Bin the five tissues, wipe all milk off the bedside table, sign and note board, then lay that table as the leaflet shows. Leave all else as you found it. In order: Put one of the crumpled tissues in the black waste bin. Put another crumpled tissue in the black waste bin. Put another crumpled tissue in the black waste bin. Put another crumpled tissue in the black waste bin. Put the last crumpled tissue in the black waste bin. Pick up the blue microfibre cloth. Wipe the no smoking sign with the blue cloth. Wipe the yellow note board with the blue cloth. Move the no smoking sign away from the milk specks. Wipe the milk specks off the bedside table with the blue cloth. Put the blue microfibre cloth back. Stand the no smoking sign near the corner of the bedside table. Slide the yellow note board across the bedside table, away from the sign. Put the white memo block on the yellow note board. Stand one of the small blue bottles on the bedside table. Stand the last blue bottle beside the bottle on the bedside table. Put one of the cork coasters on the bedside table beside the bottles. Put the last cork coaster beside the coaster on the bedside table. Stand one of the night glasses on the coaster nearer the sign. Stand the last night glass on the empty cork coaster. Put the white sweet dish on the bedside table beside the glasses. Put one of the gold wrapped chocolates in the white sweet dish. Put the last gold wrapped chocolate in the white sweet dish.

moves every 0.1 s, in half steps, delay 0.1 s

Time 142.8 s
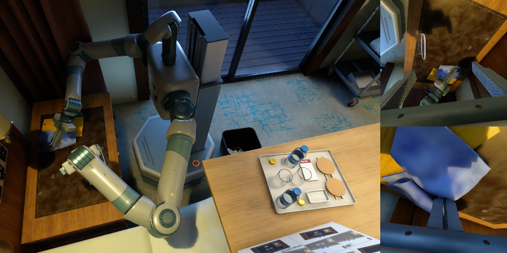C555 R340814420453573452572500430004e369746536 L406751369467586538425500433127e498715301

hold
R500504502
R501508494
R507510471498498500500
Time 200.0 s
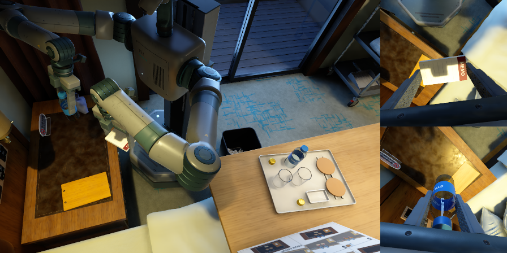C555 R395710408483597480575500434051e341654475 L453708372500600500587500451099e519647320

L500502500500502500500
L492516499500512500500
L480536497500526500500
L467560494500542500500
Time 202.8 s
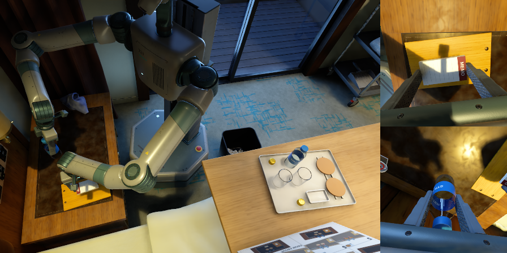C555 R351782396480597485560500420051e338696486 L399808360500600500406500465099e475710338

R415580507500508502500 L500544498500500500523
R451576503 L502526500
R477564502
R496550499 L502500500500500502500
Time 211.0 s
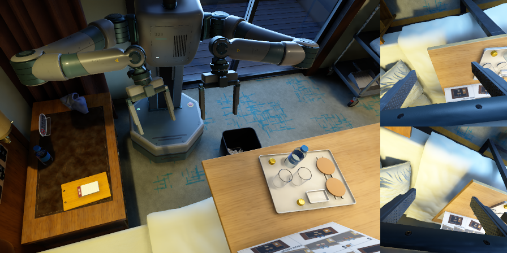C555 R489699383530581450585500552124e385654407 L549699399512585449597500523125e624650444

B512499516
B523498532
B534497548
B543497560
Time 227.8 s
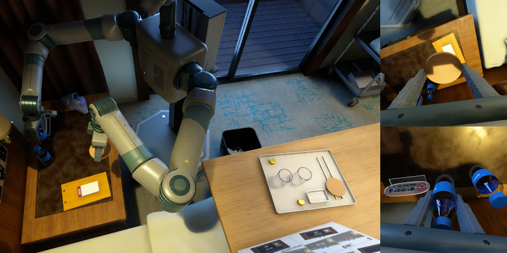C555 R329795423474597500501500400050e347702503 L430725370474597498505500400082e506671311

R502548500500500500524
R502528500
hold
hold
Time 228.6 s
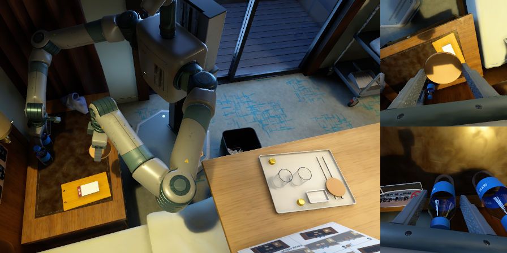C555 R329803423474597500501500400074e348706502 L430725370474597498505500400082e506671311

hold
hold
L498524500
L492552499
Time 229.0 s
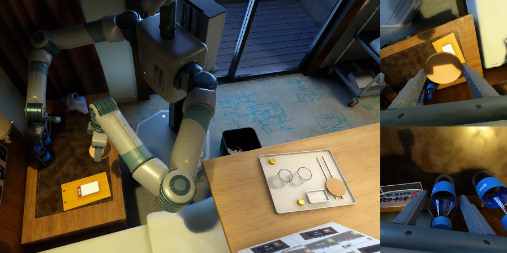C555 R329803423474597500501500400074e348706502 L430725370474597498505500400082e506672311

L486592498
L480620498
L473640501
R502494500 L466650506e478596512
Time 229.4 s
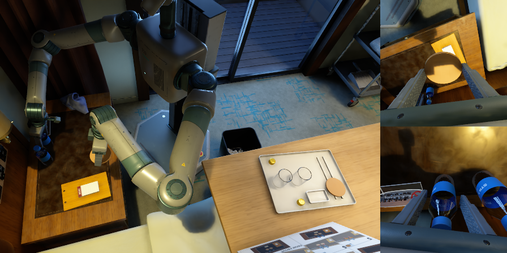C555 R329803423474597500501500400074e348706502 L427742369475597499505500400082e504684312

R506476501 L456650517e460592521
R508450501500500500503 L444644529
R512420502e490460510 L429632546500500502500
R514400502500500500505e488448510 L416620560
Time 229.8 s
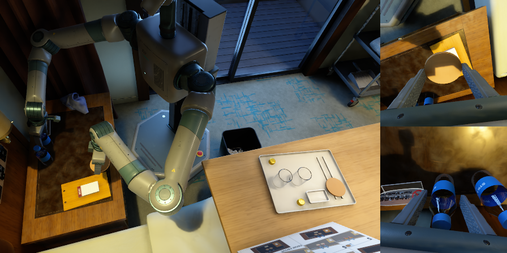C555 R330798423474597500501500400078e347702503 L419767372475597499505500400082e496700316

R516388503e488442512 L404602574
R518384501500498500503e490444512 L396586585
R525382496500492502500e491442506 L388568594
R534382492497484506506 L385554599
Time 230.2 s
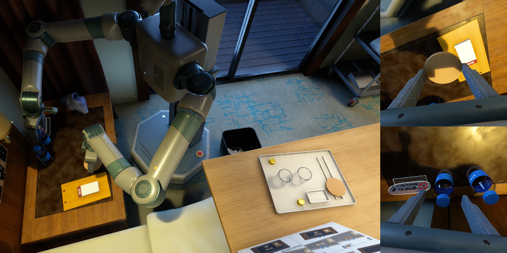C555 R332782423474597499502500400082e345695506 L405784383475597499505500400082e482710325

R552380481494470509500 L382544603
R566376473492458513506 L382538605
R577370467491450515500 L382534607e390526617
R579370465491448517507 L382534607e397522624
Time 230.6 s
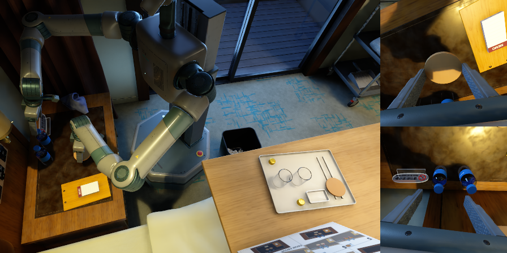C555 R341759419469595490521496402094e344683508 L383794403475597498505500400082e458719347

R582370464491448517500 L380534605e404518631
R584370464491446515507 L384538603e412518639
R584370464491446515500 L396548591e427520635
R584368464489446514507 L416556574
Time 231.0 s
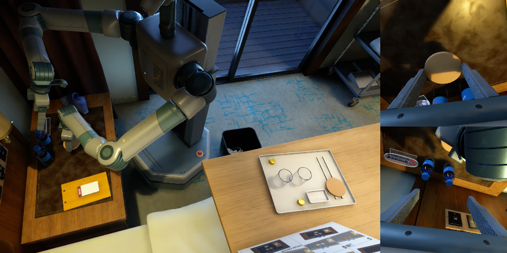C555 R355737413465590474551495414108e344672507 L364801422475597498505500400082e443722371

R586370462489446516500e506434491 L447562545
R586370462489448516506e508430489 L476562522
R581378466491450515500 L493554507
R575390469492456513503 L500544500502500502524
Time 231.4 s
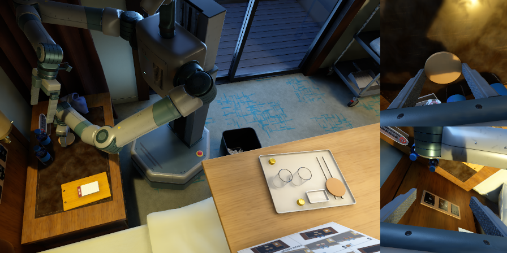C555 R369714406467585458576497435121e345659504 L355812429475597498505499400082e440727383

R559412476492464511500 L502526502
R544436483495474507500
R526462490497484504500
hold
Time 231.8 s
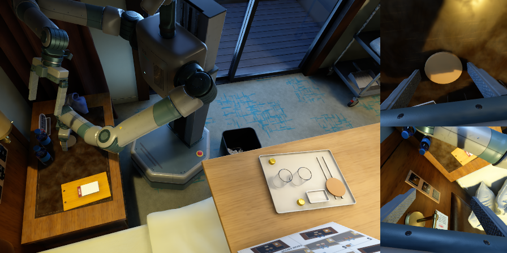C555 R377701402471581449587500450124e346654503 L355817430474597499505500400106e440729385

hold
hold
R502498500
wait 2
L502498498
R504498499
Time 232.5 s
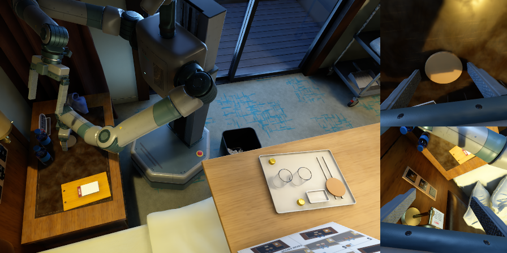C555 R379699401473581448588500453124e347653503 L355817430474597499505500400106e440729384

hold
hold
hold
L506472501500498500503
L510444500500498500506
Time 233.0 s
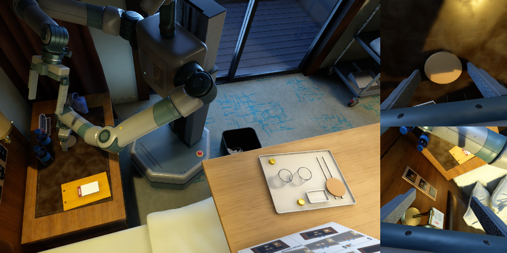C555 R379699401473581448588500453124e347653503 L355817429474597499505500400106e441729384

L515410495
L527398486500498500500e500452441
L550404458498494502500e519454414
L575420430497490504500e544466392
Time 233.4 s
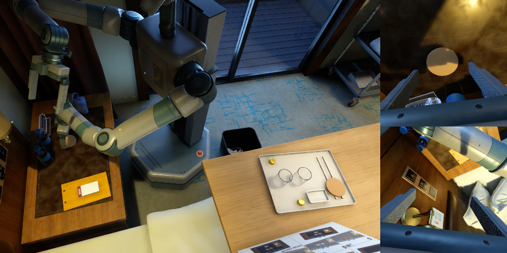C555 R379699401473581448588500453124e347653503 L357805429474596499506500400112e440724378

L596434403497486506500e567478376
L607442391497484506500e582480372
L611446388497482506500e591482378
L611448388497482504500e596478385
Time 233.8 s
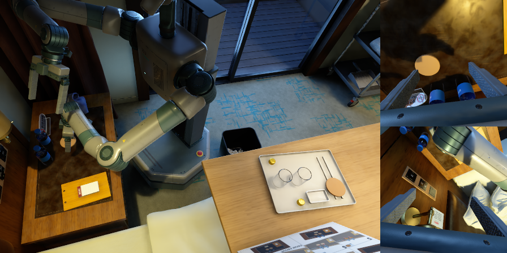C555 R379699401473581448588500453124e347653503 L371793414471595495513499401112e449719357

L611448388497482506500e602476392
L612448386497482504500e610474398
L612444386497482506500e614468405
L607440387497482506500e617466413
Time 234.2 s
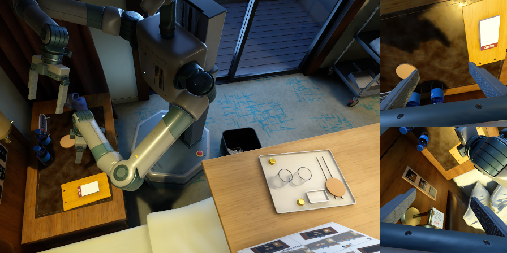C555 R379699401473581448588500453124e347653503 L391783392468594490524498403112e471713333

L604428393497480506500e616456421
L599414400497478506500e610448430
L591396409497476508500e600438441
L581382419495476507504e586432450
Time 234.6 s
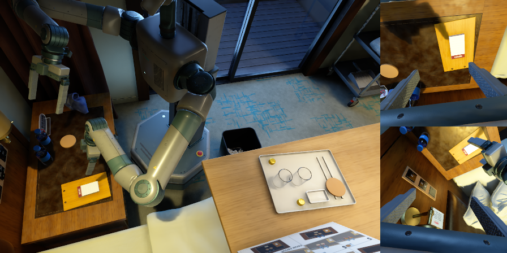C555 R379699401473581448588500453124e347653503 L408770374465592484536498407112e490705320

L568366435495476507500e566424461
L554354447495474507500e544412469
L541346463495474507500e522404478
L531340475495474507505
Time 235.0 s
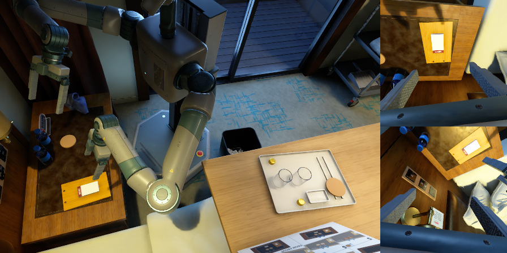C555 R379699401473581448588500453124e347653503 L419747362463590477549498413116e499691314

L521336485497476508500
L516336491497476508500e486394501
L514342492497478508500e495366507
L511356494495480507503e508340514
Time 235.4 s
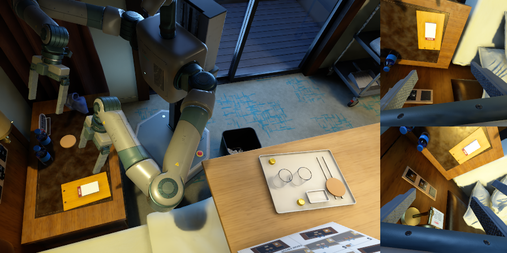C555 R379699401473581448588500453124e347653503 L422723359462588470560499420121e498677313

L509384495497482506500e517352517
L508414499497486504500e519384518
L506450501e512434512
L504476501
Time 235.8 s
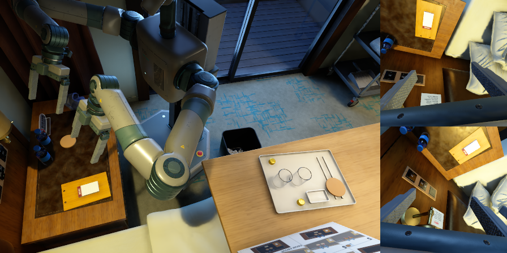C555 R379699401473581448588500453124e347653503 L423700358463585464569500427124e501650316

hold
hold
L502498500500500502500
hold
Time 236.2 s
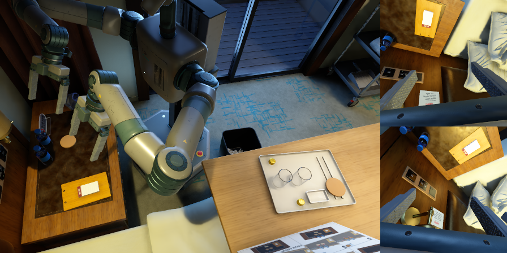C555 R379699401473581448588500453124e347653503 L424699358463585464569500428124e501648316

hold
B500499501
B497496509
B493490523
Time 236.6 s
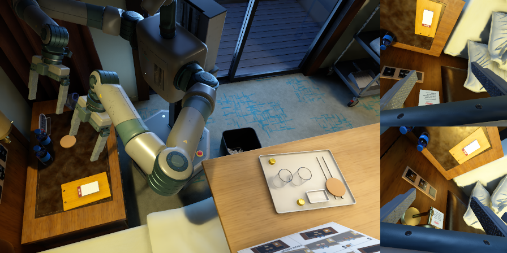C555 R379699400473581448589500454124e346653503 L424699358463585463570500428124e503649317

B488482540
B484475554
B481470564
B480469569
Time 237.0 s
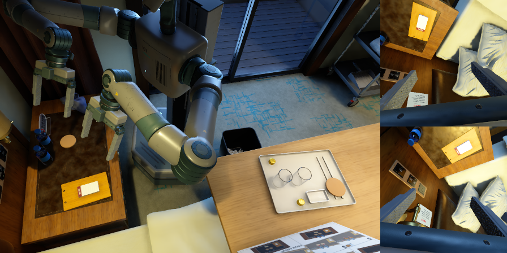C555 R390699394481581445595500468124e342653490 L441699359468585458580500440124e524648330

B480469568
B481471563
L500500500 B484476554
B489482541
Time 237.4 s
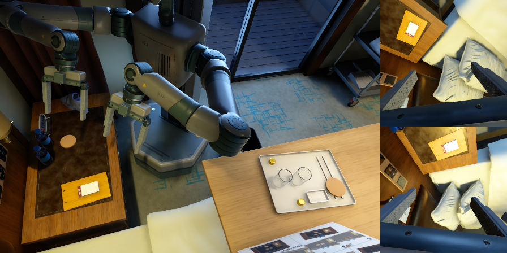C555 R404699389492581442599500486124e339653474 L460699364477585453589500455124e547649350

B493489525
B497496511
B497500511
B493500522
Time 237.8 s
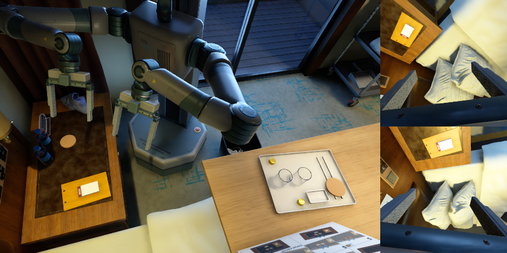C555 R408699387495581442600500491124e339653469 L466699365479585452592500460124e554649357

B488498537
B484496549
B481495560
B478495568
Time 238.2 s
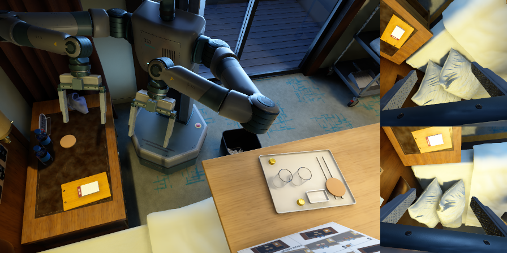C555 R426699383503581441600500505124e346653454 L487699368486585449596500473124e574648372

B477494573
B476494576
B476494576
B477495573
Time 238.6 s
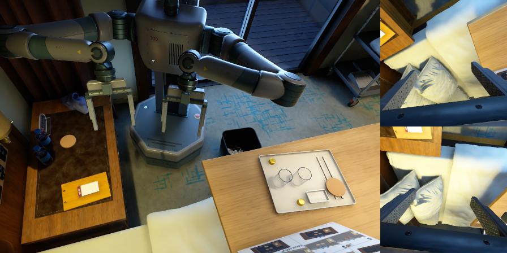C555 R452699380514581443597500524124e358653438 L514699378496585448600500492124e596649394

B479495567
B482495560
B485496550
B488498537
